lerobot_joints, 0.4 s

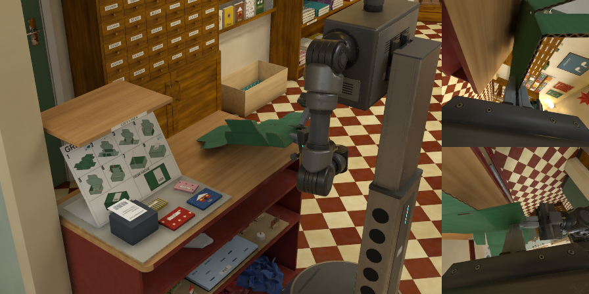R joints 51 46 -99 125 -24 -19 58, 307 -65 165, 1 75 -66, -98 12 13, 0. L joints -8 19 -80 106 54 -5 -84, 309 2 129, 88 -44 -20, 22 -1 98, 3. Torso joints 907. Base. Camera -655 1751 1213, 52 -69 -50, -80 -60 0
{"right_j1.pos": 50.7, "right_j2.pos": 45.5, "right_j3.pos": -98.6, "right_j4.pos": 125.4, "right_j5.pos": -23.6, "right_j6.pos": -19.1, "right_j7.pos": 58.0, "right_grip.pos": 0, "left_j1.pos": -7.9, "left_j2.pos": 19.0, "left_j3.pos": -80.1, "left_j4.pos": 105.6, "left_j5.pos": 53.9, "left_j6.pos": -5.0, "left_j7.pos": -83.8, "left_grip.pos": 2, "t1.pos": 907.3, "forward.pos": 0.0, "left.pos": 0.0, "turn_left.pos": 0.0}

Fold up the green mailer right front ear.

{"right_j1.pos": 54.4, "right_j2.pos": 54.8, "right_j3.pos": -97.4, "right_j4.pos": 127.9, "right_j5.pos": -27.2, "right_j6.pos": -11.9, "right_j7.pos": 58.2, "right_grip.pos": 0, "left_j1.pos": -7.9, "left_j2.pos": 19.0, "left_j3.pos": -80.1, "left_j4.pos": 105.5, "left_j5.pos": 54.0, "left_j6.pos": -4.7, "left_j7.pos": -83.8, "left_grip.pos": 0, "t1.pos": 907.2, "forward.pos": 0.0, "left.pos": 0.0, "turn_left.pos": 0.0}
